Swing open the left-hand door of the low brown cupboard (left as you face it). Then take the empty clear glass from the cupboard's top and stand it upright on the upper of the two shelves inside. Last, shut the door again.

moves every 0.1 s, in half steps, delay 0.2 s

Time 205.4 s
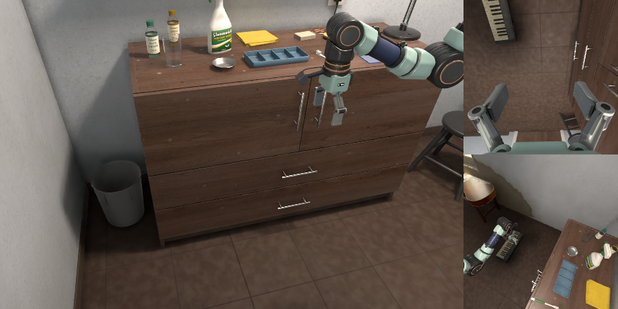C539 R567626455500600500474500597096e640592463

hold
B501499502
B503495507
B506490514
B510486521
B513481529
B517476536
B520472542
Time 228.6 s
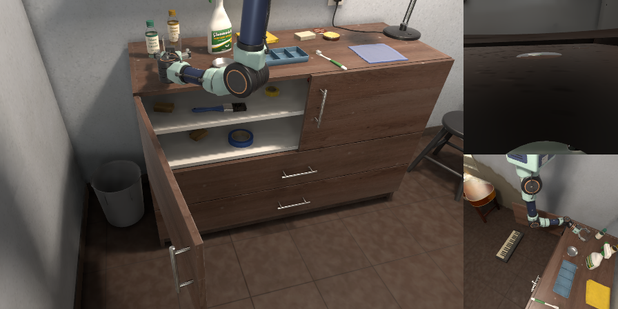C539 R445626567491513599400500491096e510602465

R500500500500500500460
R500500500500500500460
R500500500500500500460
R500500500500500500460
R500500500500500500460
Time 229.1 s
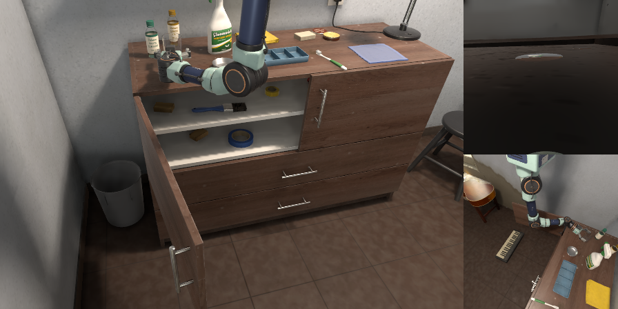C539 R445627567491514599400500491092e510602465

R500500500500500500460
R500500500500500500490
R500500500500500500490
R500500500500500500490
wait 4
R500484497
R501468489500498500500
R504456465
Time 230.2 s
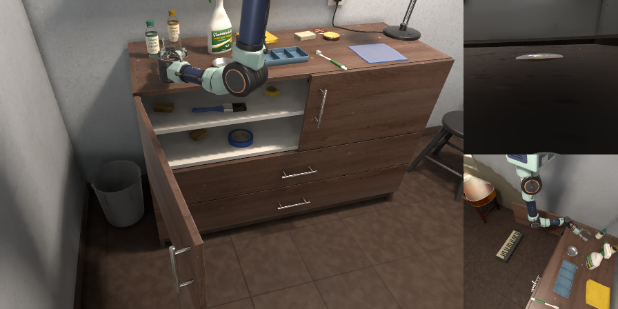C539 R445627567491514599400500491065e510602465

R511456436502498499500
R516472411503496497500
R520488394504494499500
R522502390504494499500
R522506387503496497500
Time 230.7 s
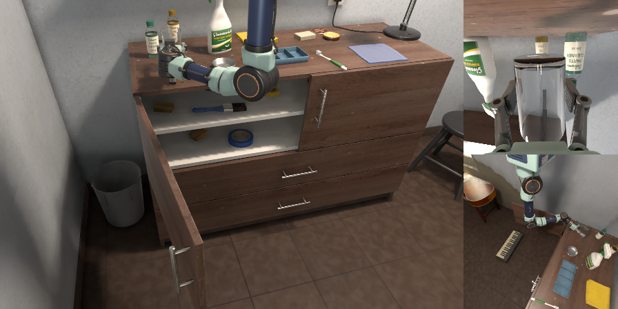C539 R447618555489514598401501489065e519602459

R525504390503496497500
R528502390502494499500
R530504390500492500500
R528510400500492500500
R527532411501492502500
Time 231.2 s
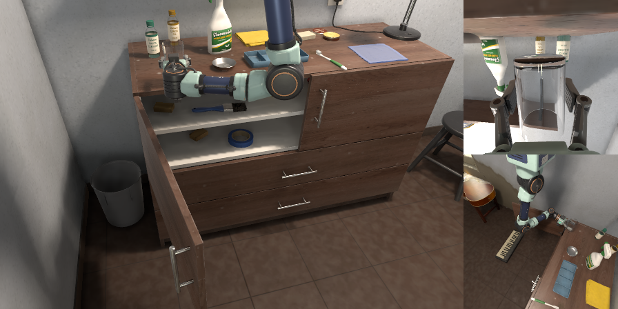C539 R454618525484512598401503483065e538599459

R526560423501490502500
R520586449500490500500
R511604475498492501500
R505612493497494503500
R501614504496492501500
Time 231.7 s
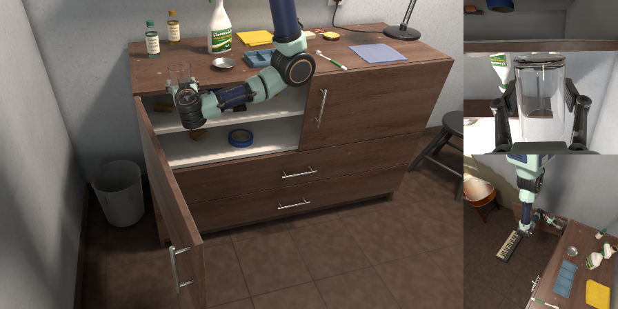C539 R460630503475511596403502475065e542597472

R499610511494492500500
R499598514494494500500
R499574511494496500500
R499550508496496498500
R500524506
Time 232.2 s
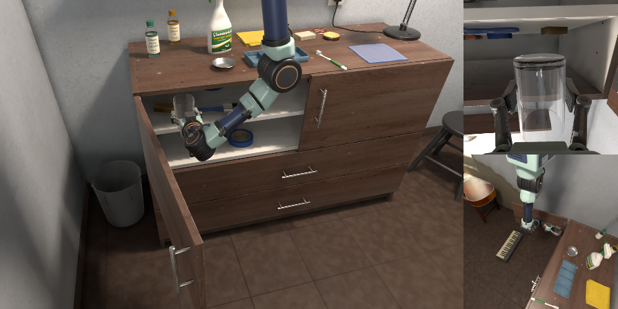C539 R461659504469512594405500469065e532600468

hold
hold
hold
R494500515
R490502535
